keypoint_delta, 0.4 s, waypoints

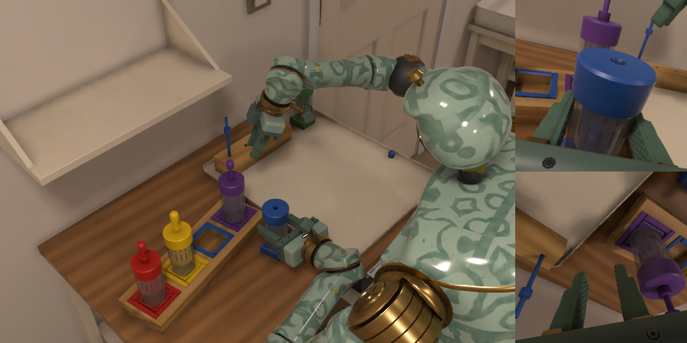R -39 839 1047, -37 93 2, 15 9 -98, 30. L 0 933 891, -66 14 74, 74 -1 67, 54. Base. Camera 1017, -2 66 75, 100 4 0

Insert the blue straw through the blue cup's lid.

R493521615463479507438469506 L500500500493500493507500506
